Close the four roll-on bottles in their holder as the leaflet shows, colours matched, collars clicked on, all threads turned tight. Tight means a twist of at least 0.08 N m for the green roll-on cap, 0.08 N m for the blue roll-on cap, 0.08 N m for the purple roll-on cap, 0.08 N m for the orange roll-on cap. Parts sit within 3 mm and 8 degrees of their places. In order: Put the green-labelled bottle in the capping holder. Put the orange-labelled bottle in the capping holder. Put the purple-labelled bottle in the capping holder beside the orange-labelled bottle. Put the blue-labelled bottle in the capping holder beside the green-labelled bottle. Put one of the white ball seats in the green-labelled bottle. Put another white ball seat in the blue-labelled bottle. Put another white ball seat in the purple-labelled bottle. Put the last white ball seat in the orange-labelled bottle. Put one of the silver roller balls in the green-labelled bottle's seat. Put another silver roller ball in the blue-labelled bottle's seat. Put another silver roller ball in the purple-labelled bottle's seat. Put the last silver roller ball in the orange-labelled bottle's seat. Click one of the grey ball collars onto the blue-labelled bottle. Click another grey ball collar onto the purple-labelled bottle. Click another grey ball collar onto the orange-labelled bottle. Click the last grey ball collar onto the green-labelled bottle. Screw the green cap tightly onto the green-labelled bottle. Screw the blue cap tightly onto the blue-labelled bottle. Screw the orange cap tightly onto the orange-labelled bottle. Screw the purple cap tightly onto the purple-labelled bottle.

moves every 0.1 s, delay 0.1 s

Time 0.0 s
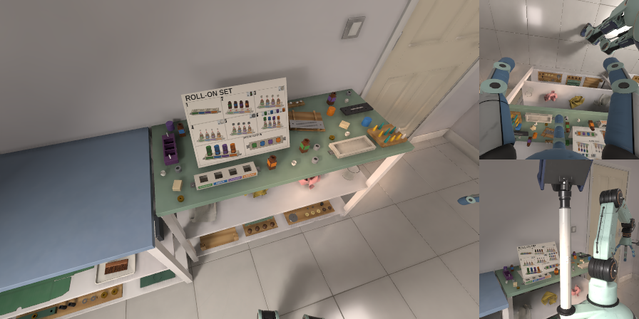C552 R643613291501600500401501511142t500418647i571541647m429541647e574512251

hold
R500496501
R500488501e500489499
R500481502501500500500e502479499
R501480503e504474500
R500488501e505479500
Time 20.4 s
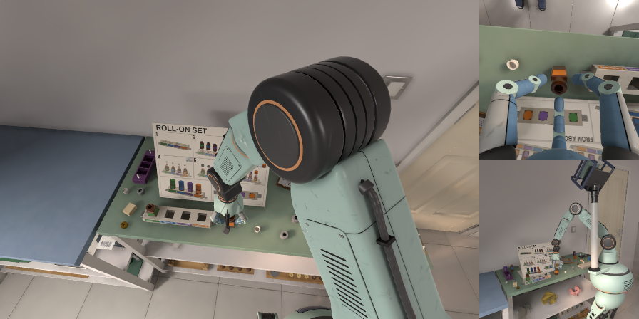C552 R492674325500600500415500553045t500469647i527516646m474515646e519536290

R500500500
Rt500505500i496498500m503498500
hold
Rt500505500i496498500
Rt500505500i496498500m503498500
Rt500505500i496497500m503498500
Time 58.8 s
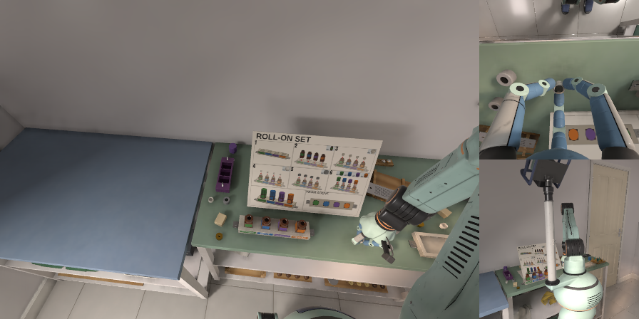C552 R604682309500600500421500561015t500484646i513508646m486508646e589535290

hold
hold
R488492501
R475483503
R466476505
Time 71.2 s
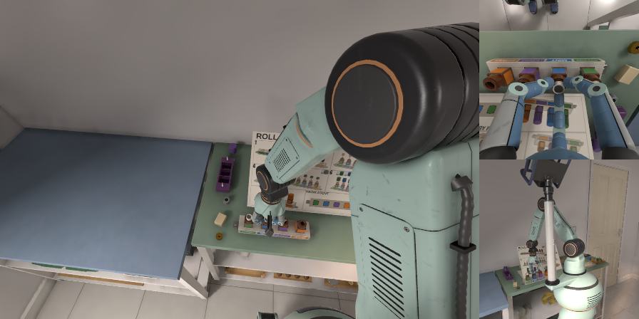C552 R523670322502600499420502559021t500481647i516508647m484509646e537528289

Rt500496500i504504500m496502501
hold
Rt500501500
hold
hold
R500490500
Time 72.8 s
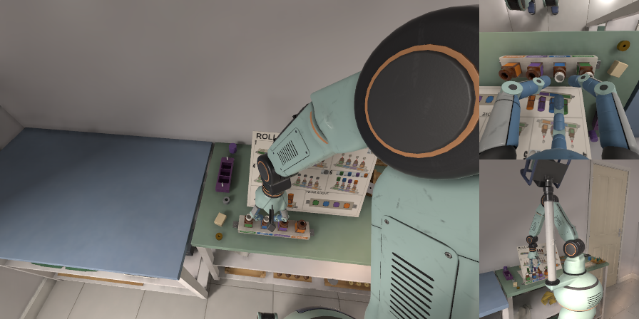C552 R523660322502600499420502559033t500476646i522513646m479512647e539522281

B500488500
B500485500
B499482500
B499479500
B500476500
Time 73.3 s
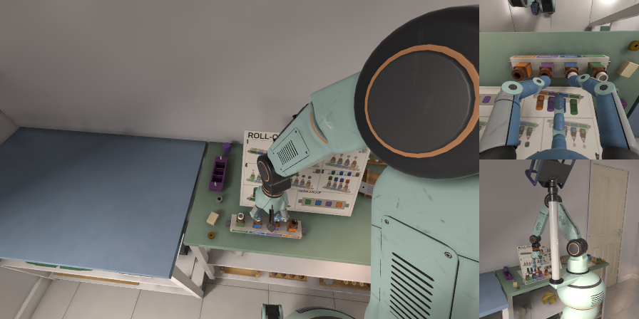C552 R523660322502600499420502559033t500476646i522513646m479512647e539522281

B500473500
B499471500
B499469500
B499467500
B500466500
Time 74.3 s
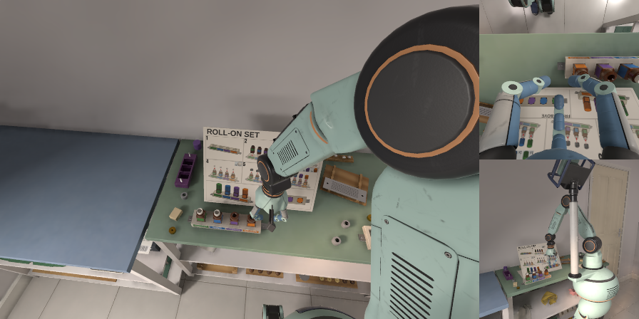C552 R523660322502600499420502559033t500476646i522513646m479512647e537522282

B499461500
B500463500
B500463500
B499464500
B499465500
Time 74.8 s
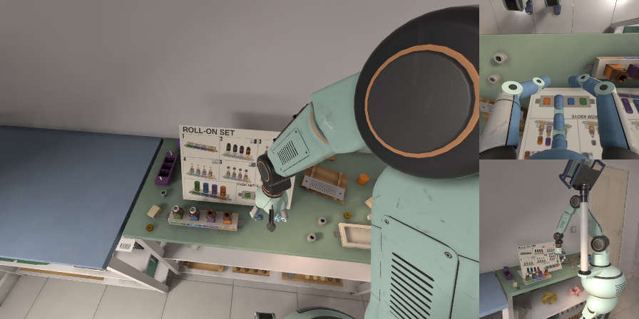C552 R523660322502600499419502559033t500476646i522513646m479512647e539522281

B499468500
B499470500
B500472500
B500474500
B500476500
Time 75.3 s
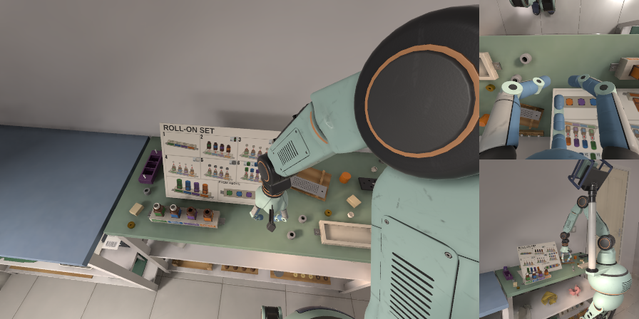C552 R523660322502600499420502559033t500476646i522513646m479512647e538522282

B499479500
B499482500
R499500500 B500485500
B500488500
B500492500
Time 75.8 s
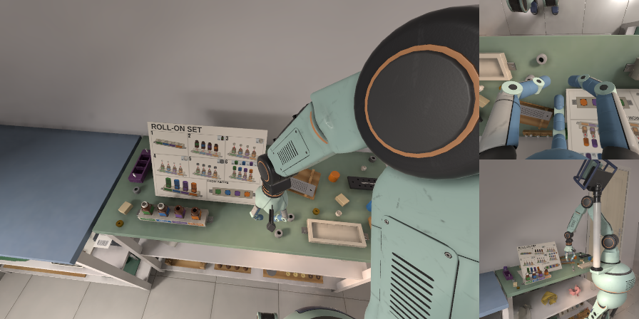C552 R523660322502600499420502559033t500476646i522513646m479512647e539522282

B500496500
hold
hold
hold
hold
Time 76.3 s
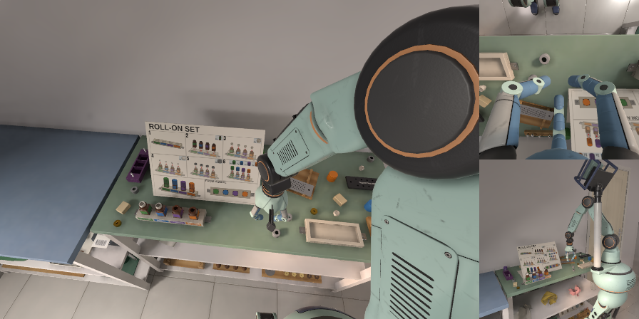C552 R523660322502600499420502559033t500476646i522513646m479512647e540522281

R513501507
R527503515
R537505522
R543505526
R546505526501500500500
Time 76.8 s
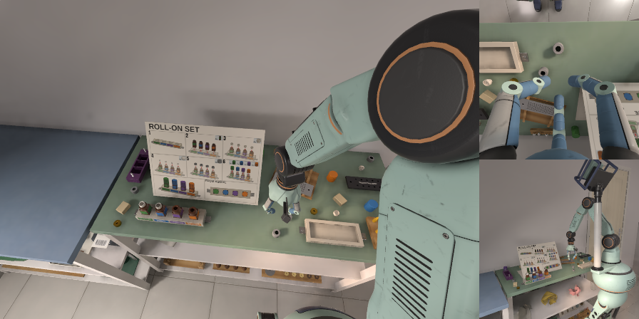C552 R536661329501600499419502559033t500476646i522513646m479512647e544524285

R547506526
R547506527
R547505527
R547505527
R546505527501500500500
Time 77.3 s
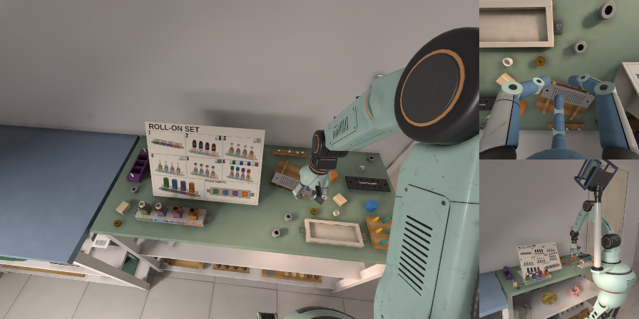C552 R562664344501600499419501559033t500476646i522513646m479512647e557530293

R546506527
R546506527501500499500
R547506527
R546505526501500499500
R547506527
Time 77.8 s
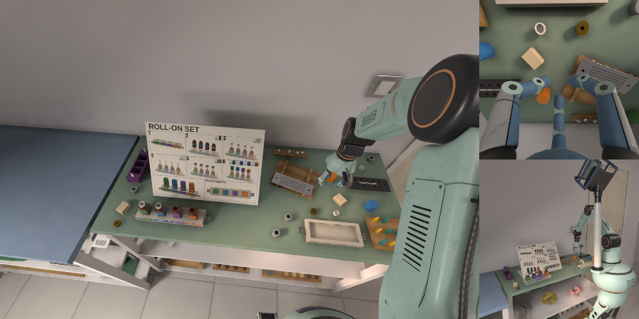C552 R585667358501600500419501559033t500476646i522513646m479512647e570540301

R546506527501500500500
R547506527
R547505527502500499500
R546506527
R546506527
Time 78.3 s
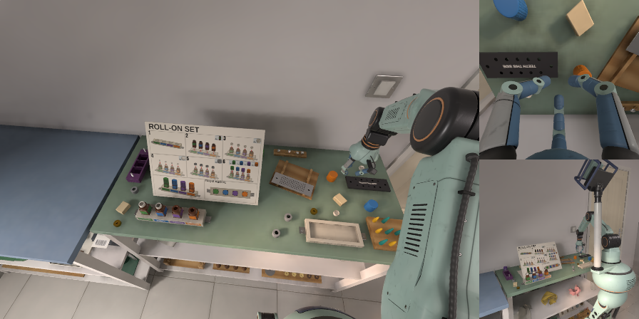C552 R614670374501600501419500559033t500476646i522513646m479512647e584555308

R546508526
R543510525501500500500
R533515519
R518517512
R508511506
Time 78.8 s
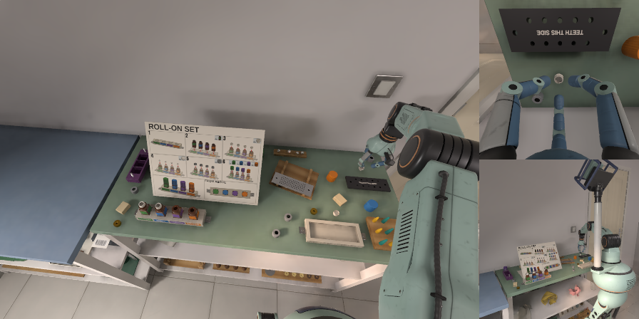C552 R635676386500600501419499559033t500476646i522513646m479512647e596581313

hold
hold
hold
R497509502
R494517502
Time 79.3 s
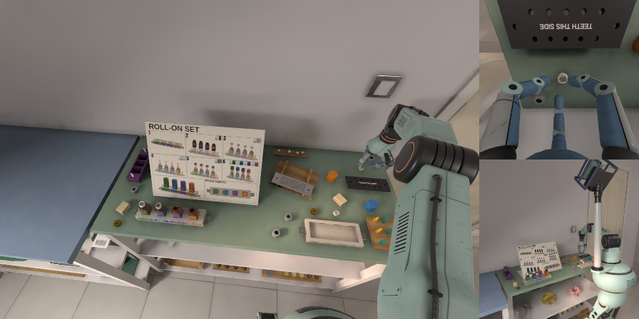C552 R636678387501600502419500559033t500476646i522513646m479512647e597586314

R495519502
R498516501
R500510500
hold
hold
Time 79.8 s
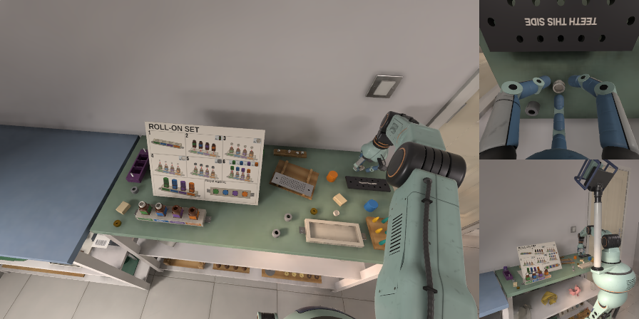C552 R634686388501600502419500559033t500476646i522513646m479512647e596592315

Rt500504500i496498500m504498500
hold
Rt500504500m504498500
Rt500504500i496498500m505498500
Rt500504500i496498500m504498500
Rt500504500i496498500m504498500
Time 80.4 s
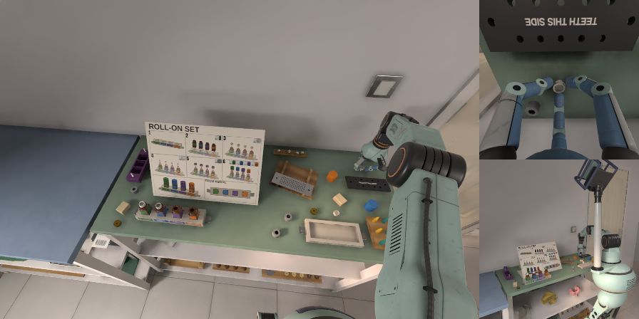C552 R634686388501600502419500559023t500481646i517510646m484510647e597591315

Rt500504500i496497500m504497500
Rt500504500i496497500m504497500
Rt500501500i499499500m502499499
Rt500503498i495497497m506497497
R500500500m506497496
R500494500t500504498
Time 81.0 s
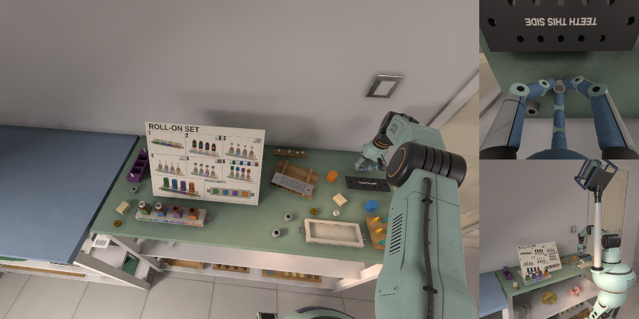C552 R634686388501600502419500559016t500484647i514508647m487508647e597591315

R500487500m505497497
R500483500m504498498
R500483500
R500490500
R500497500
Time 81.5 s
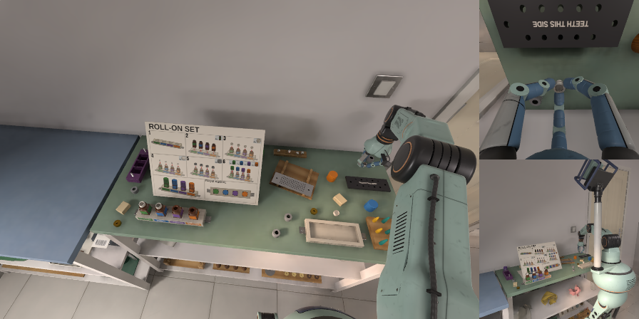C552 R635679388501600502419499559015t500484646i514508646m487508646e596586314

hold
hold
R487496493
R473491485
R463486478
R456486474
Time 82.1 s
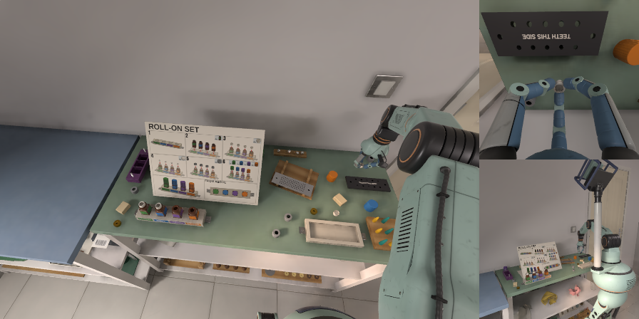C552 R627676384501600503419499559015t500484646i514508646m487508646e593576313

R454485473
R454485474
R454485474
R454485473
R455485474
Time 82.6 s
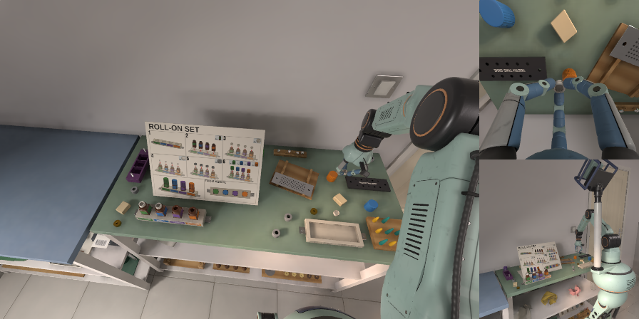C552 R601668369501600503419499559015t500484646i514508646m487508646e580550306

R454485474
R454486474
R455487475
R453487476499500500500
R453489477
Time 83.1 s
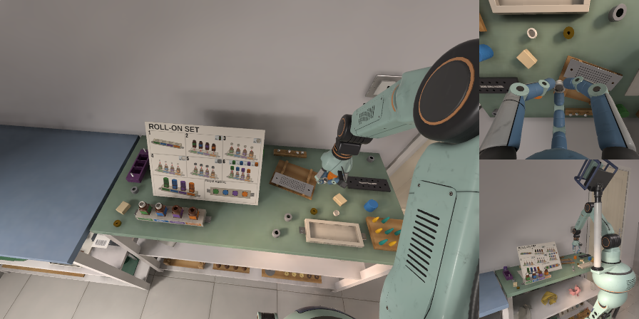C552 R576660354501600503419499559015t500484646i514508646m487508646e566534296

R451492479
R449495481
R449497483
R449498485
R448500485
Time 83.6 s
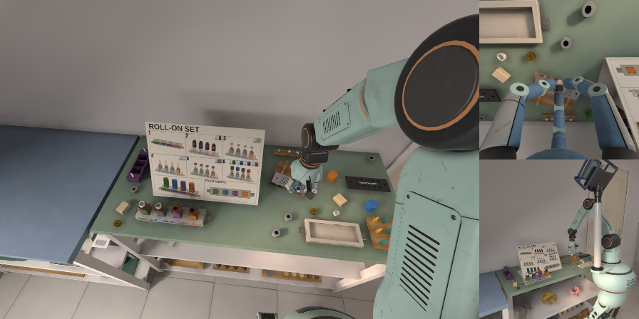C552 R548657343502600503419500559015t500484646i514508646m487508646e553526289

R447500485
R448500486
R448500486
R448500488
R446500491
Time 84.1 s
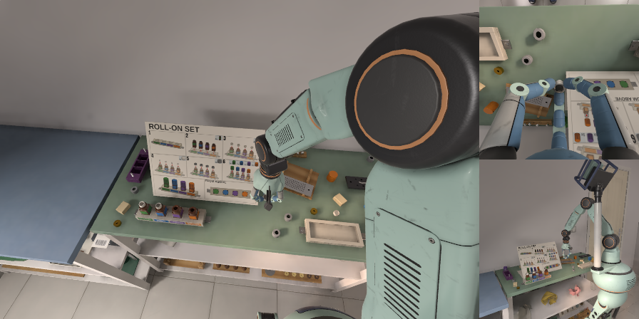C552 R519657335502600503419500559015t500484646i514508646m487508646e539524285

R446501494
R446501496
R445500498500499500500
R445500500
R445500501
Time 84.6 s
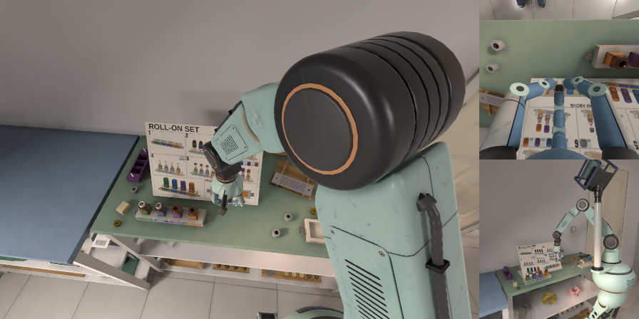C552 R489657332502600503419500559015t500484646i514508646m487508646e525528284

R446500502
R445501501t500504498m503497498
R445501501
R446503501
R451507501
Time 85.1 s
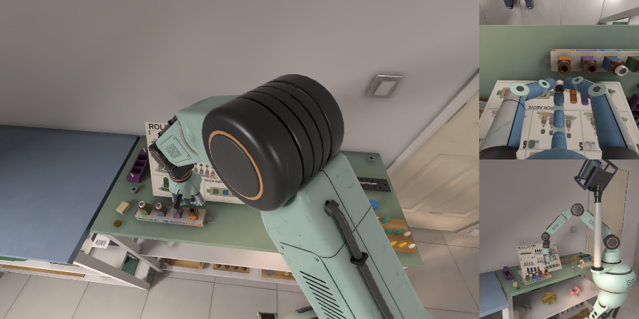C552 R459657332502600502419500559015t500484646i514508646m486507646e509538285

R464514501
R480517500
R492512500
hold
hold
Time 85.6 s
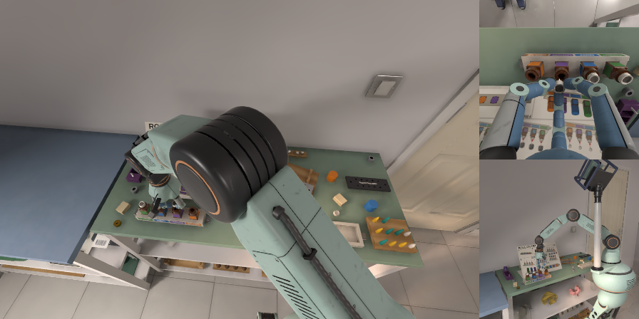C552 R445663332502600502419500559015t500484646i514508646m486507646e498549286

hold
R498506499499500501500m505498499
R496511498498500501500
R497511499
R499509500
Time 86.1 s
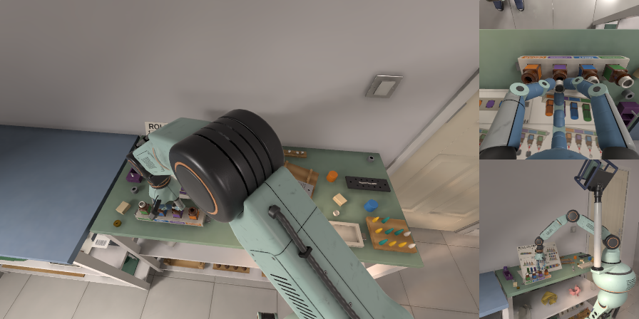C552 R444666332501600501419500559015t500485646i514508646m487508647e498550287

R500508500
R500508500
R500505500
hold
hold
Rt500503499i497498498m503498498
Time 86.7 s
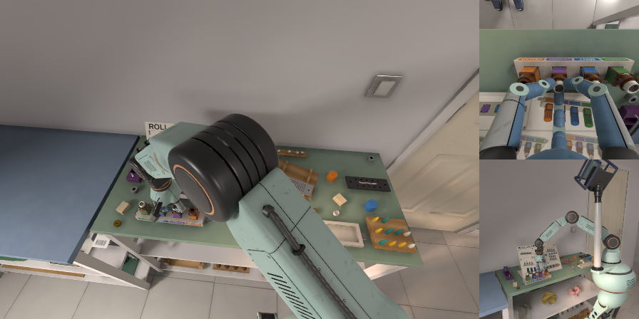C552 R444669332500600501419500559015t500484646i514508646m487507647e496552288

Rt500501500i499499500m501499500
Rt500499500i501501500m499501500
Rt500497500i503502500m497502500
Rt500495500i504503500m495503500
Rt500491500i508504500m491506500
Rt500494500i505503500m493504500
Rm496503499
Rm499500500
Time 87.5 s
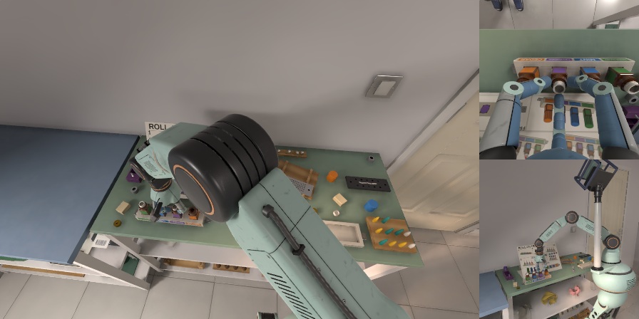C552 R444670332500600501419500559032t500476646i521512646m479512647e496553288

hold
hold
R500486500
R503474500i500500501
R520479500
R539492500500499499500
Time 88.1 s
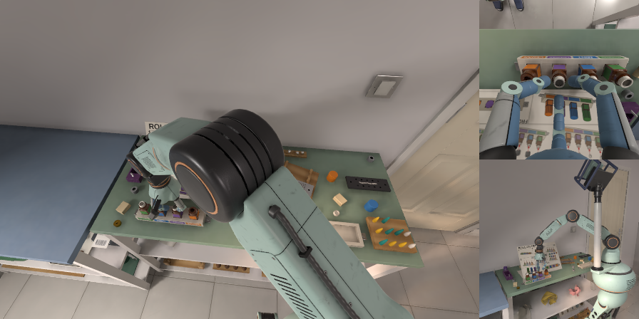C552 R444664332500600501419500559034t500475646i521513646m478512647e498549287

R549499501
R550502501499499500500
R551503501499499500500
R552504500500499500500
R551504500500498500500
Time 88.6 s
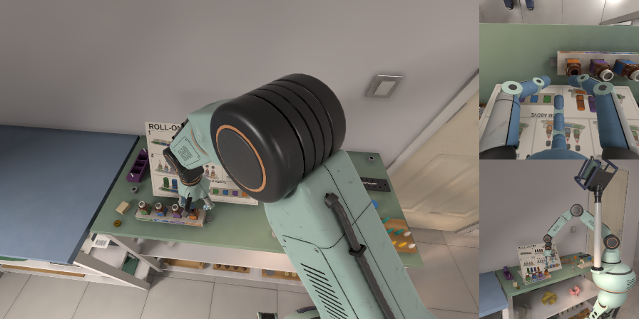C552 R469663332500600500418500557034t500475646i521513647m478512647e511538287

R551503500
R551503501
R550503501500499499500
R550504500
R550504500500499499500
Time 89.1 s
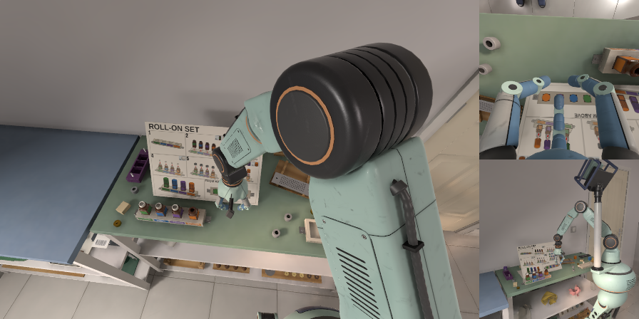C552 R498665333500600501417500555034t500475646i521513647m478512647e526532289

R550504501500499500500
R550503501500498500500
R551503501
R549503500
R549504500500499499500
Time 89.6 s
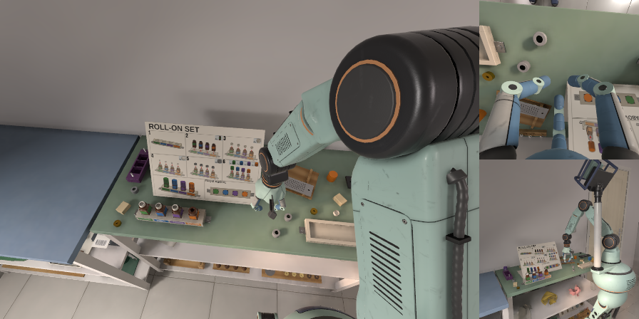C552 R526667333500600501415499553034t500475646i521513647m478512647e540529291

R550504501
R550504501500499500500
R551504501500498500500
R551505501
R550505501500499499500
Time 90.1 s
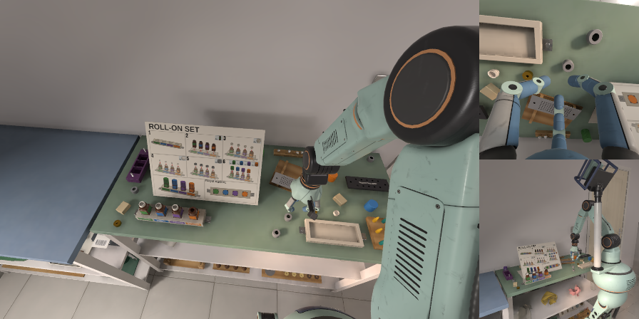C552 R554669334499600500414499551034t500475646i521513647m478512647e555529293

R549505501
R549505501500499499500
R550507501
R545510501500499500500
R533514501
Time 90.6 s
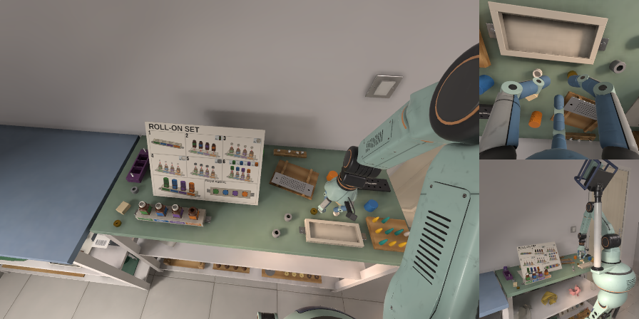C552 R582672335499600500413499549034t500475646i521513647m478512647e571533295

R520516500
R508510500
hold
hold
hold
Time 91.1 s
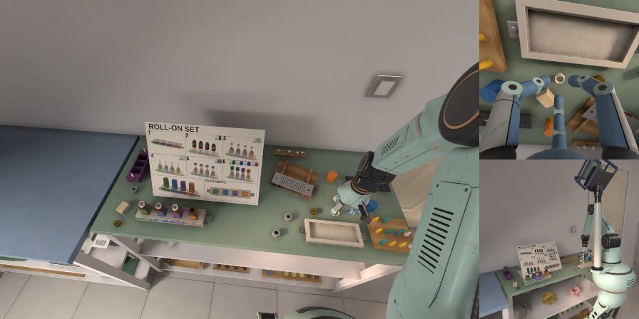C552 R593678335499600500413499549034t500475646i521513647m478512647e578538297

hold
R499509501
R499518502
R500520502
R500517501
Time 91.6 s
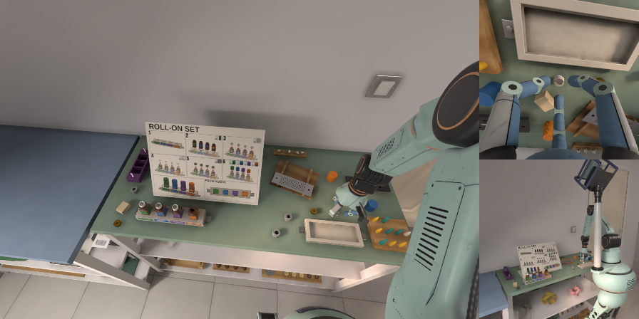C552 R592682335500600500413499549034t500475646i521513647m478512647e578541300

R500510500
hold
hold
Rt500504501i495497500m505498500
hold
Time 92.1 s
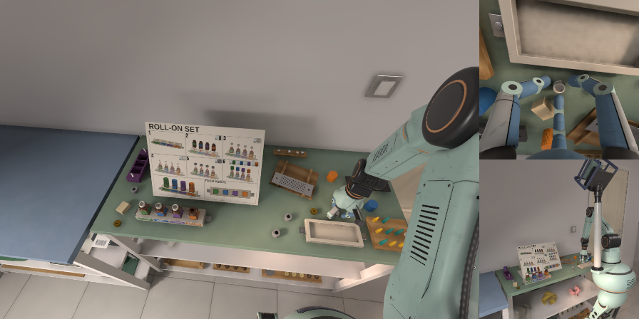C552 R592686336500600500413499549033t500475646i521513647m478512647e579544303

Rt500505500i495497499m505497499
Rt500506500i495497500m505497500
Rt500506500i495497500m505497500
Rt500505500
Rt500504500m505497500
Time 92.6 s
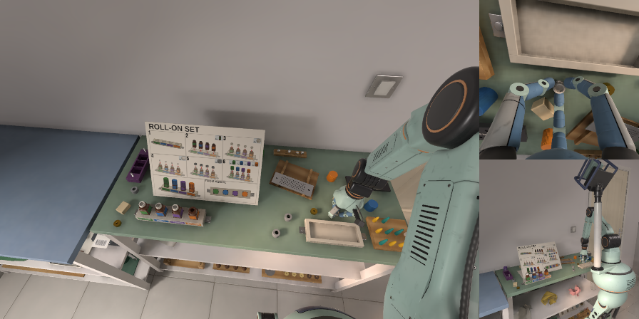C552 R592686336500600500413499549018t500483647i515509647m485508647e579544302

Rt500503498i496497498m504498498
R499499500t500506497i493495496m506496496
R499494500t500505497i493496496m505497496
R500488500t500504498i495497497m504498498
R500484499
R500483500
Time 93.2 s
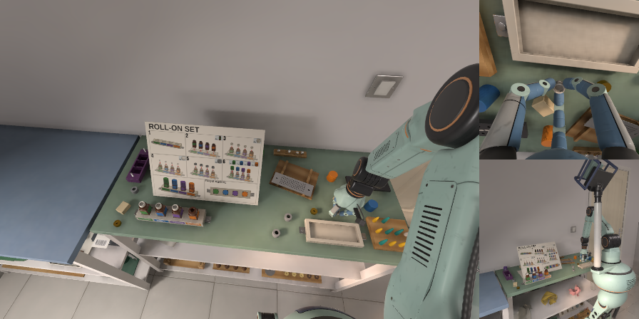C552 R592683336500600500413499549015t500484647i513508647m486508646e578542301

R500489500
hold
hold
hold
R487498500
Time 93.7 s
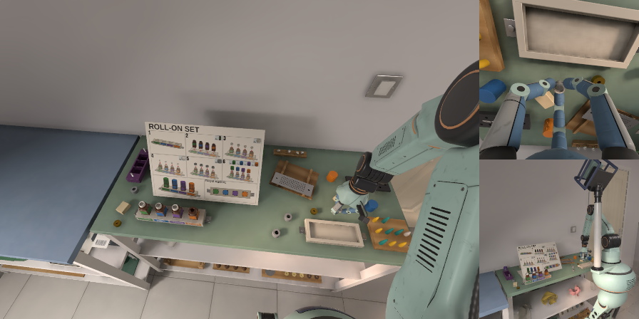C552 R592679335500600500413499549016t500484647i514508647m486508647e577539298

R472495499i495497498m505497498
R459493498m505497497
R453492498500501500500
R450492498499502500500
R450491498t500504498i494496497
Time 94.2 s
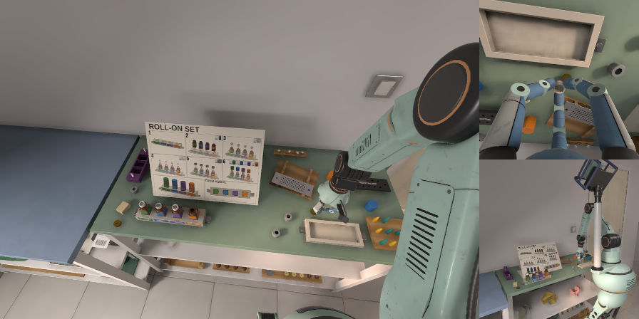C552 R573676335500600500413500550016t500484647i514508647m486508646e568535298

R450492498500501500500t500505498m506497498
R449492498
R449492498500502501500
R450492499
R450492499500501501500
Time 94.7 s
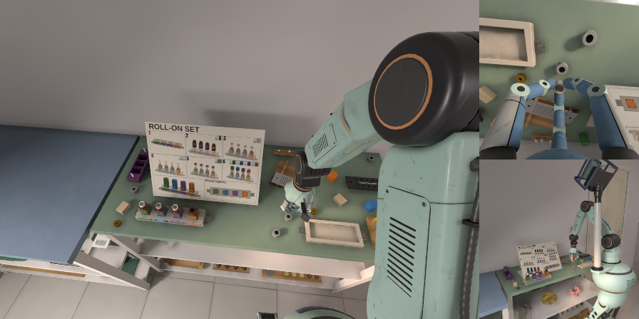C552 R545671333500600500415500552015t500485647i514508647m486508647e551531295

R451492499500501500500
R451492498500502500500
R449491498
R449491499499501501500
R450492499499501501500
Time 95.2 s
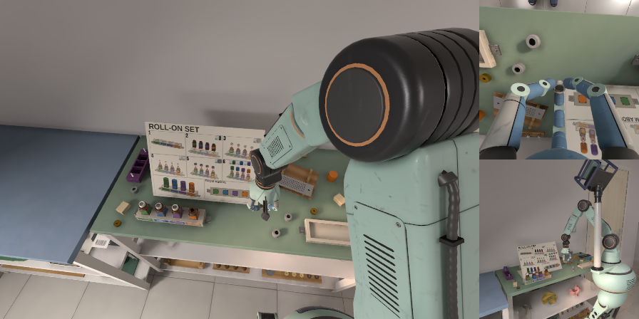C552 R517666332501600500416500554015t500485647i514508647m486508647e536529290

R449492498500501501500
R450492498500502501500
R449492499
R451493499500501501500
R449492498500501500500
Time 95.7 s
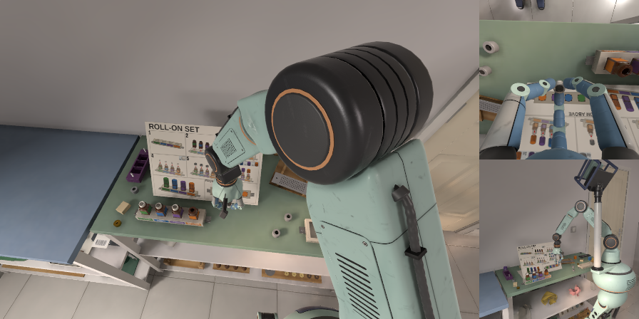C552 R489662331500600500418500557015t500485647i514508647m486508647e523531287

R449492499500501500500
R451496499500501501500
R454499499500501501500
R467507499500501501500
R481514499
